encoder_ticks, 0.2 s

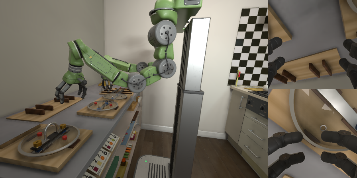R joints -7 -9 81 34 50 -133 -77, 527 -137 86, 0 1 -100, -69 72 1, 24, tips 18 -20 130, 18 20 130, -18 20 130, -18 -20 130. L joints 26 -9 61 75 75 -146 -72, 518 337 150, 32 -13 -94, 39 92 0, 96, tips 18 56 146, 18 -56 146, -18 -55 147, -18 56 147. Torso joints 711. Base. Camera 71 898 344, 20 -96 -22, -98 -21 3
1964,1946,2966,2432,2616,531,1170,24,18,-20,130,18,20,130,-18,20,130,-18,-20,130,2342,1947,2739,2897,2900,386,1230,96,18,56,146,18,-56,146,-18,-55,147,-18,56,147,711,0,0,2048

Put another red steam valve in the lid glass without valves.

2042,1940,2967,2444,2623,515,1104,24,18,-20,130,18,20,130,-18,21,130,-18,-20,130,2341,1947,2738,2898,2899,387,1229,96,18,56,146,18,-56,146,-18,-56,147,-18,55,147,711,0,0,2048
